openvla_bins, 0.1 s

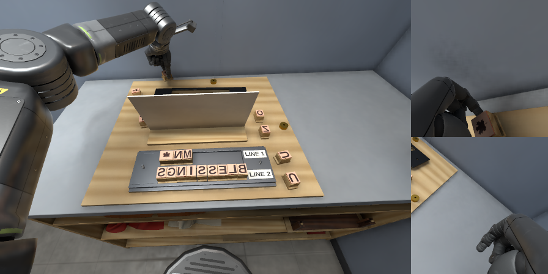R 439 -48 240, 2 63 78, -5 -78 63, 25, tips 15 19 124, 15 75 125, 7 43 74, -10 40 66, -22 39 59. L -154 -255 657, 2 63 78, 46 69 -57, 18, tips 15 -23 124, 16 -70 125, 6 -43 65, -10 -41 58, -21 -40 53. Base. Head 7 42. Camera 1271, -2 -63 -78

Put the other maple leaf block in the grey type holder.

128 128 128 128 128 128 67 128 128 128 128 128 128 128 128 128 128 128 128 128 128 128 125 130 118 127 138 141 9 128 128 128 128 128 128 128 128 128 128 128 128 128 128 128 128 128 128 128 128
